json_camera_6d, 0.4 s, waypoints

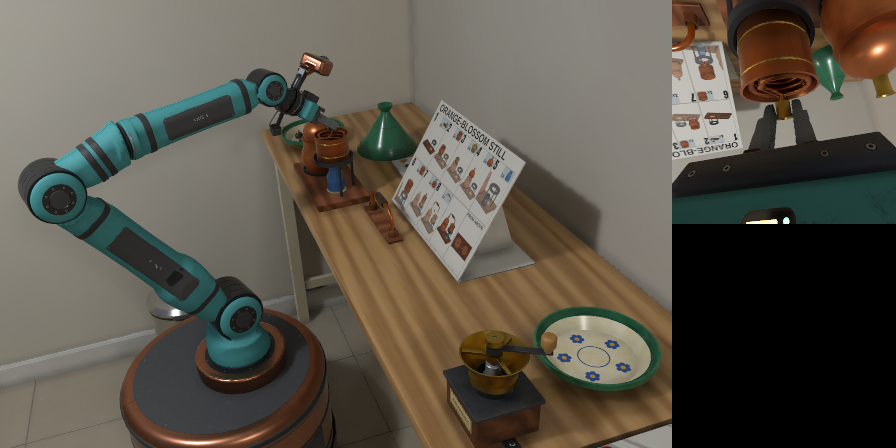R -16 -268 1760, 70 30 65, -55 -36 75, 21. Camera 872, -9 -86 -50
{"arm": {"position": [-0.016, -0.268, 1.760], "rotation": [-0.461, 0.883, 0.087, -0.550, -0.361, 0.753], "gripper": 0.021}}

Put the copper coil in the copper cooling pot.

{"arm": {"position": [-0.015, -0.256, 1.767], "rotation": [-0.461, 0.883, 0.086, -0.550, -0.361, 0.753], "gripper": 0.009}}
